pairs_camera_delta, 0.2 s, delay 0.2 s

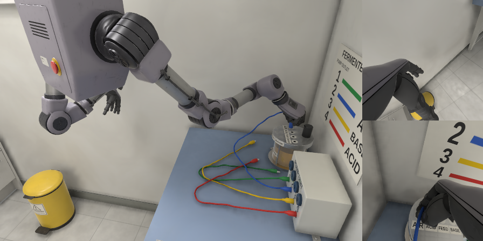R 483 3 1030, 20 66 72, 88 21 -44, 0, tips 17 35 123, 20 45 124, 5 55 126, -12 42 57, -28 40 52. L -357 -43 1213, -28 95 15, -22 8 -97, 96, tips 15 12 123, 26 -105 124, 5 -106 125, -16 -106 122, -40 -102 103. Base. Camera 713, -4 -86 -50

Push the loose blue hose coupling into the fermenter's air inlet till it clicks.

R: position x=-4 y=+24 z=+6 rotation rx=-0.9 ry=-0.5 rz=+1.2 thumb thumb_x=+2 thumb_y=+30 thumb_z=-13 index index_x=-1 index_y=-13 index_z=-7 middle middle_x=+0 middle_y=-18 middle_z=-10 ring ring_x=+0 ring_y=+0 ring_z=-1 little little_x=+0 little_y=+0 little_z=-1 | L: position x=-4 y=+1 z=-1 rotation rx=-0.1 ry=-0.1 rz=+0.1 | base forward=+0 left=+0 turn_left=+0.0
